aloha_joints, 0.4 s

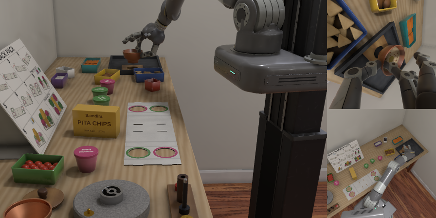R joints 77 66 -14 59 48 44 -89, 259 -829 106, 42 -42 -80, 57 -56 60, 0, tips 0 -12 175, 30 95 176, 0 9 178, -30 95 176. Torso joints 885. Base. Camera 596 1053 521, -22 -91 -35, -97 23 2
[1.337, 1.155, -0.245, 1.026, 0.845, 0.771, -1.552, 0.00, 0.000, -0.012, 0.175, 0.030, 0.095, 0.176, 0.000, 0.009, 0.178, -0.030, 0.095, 0.176, 0.885, 0.000, 0.000, 0.000]

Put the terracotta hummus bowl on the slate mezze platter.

[1.336, 1.175, -0.246, 1.041, 0.927, 0.749, -1.618, 0.00, 0.000, 0.011, 0.163, 0.030, 0.095, 0.176, 0.000, -0.027, 0.155, -0.030, 0.095, 0.176, 0.884, 0.000, 0.000, 0.000]
